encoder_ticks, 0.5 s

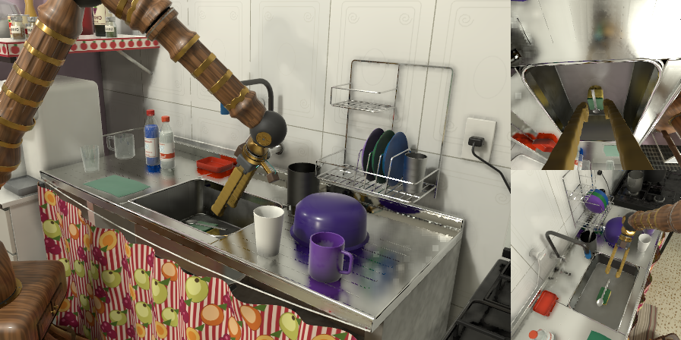R joints 1 28 107 28 70 24, 703 127 168, -34 44 -83, -67 -73 -12, 40. Camera 675 -1177 719, 8 94 -32, 100 -9 1
2060,2362,3268,2363,2847,2320,40

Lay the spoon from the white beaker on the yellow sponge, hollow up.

2081,2310,3228,2340,2940,2348,40
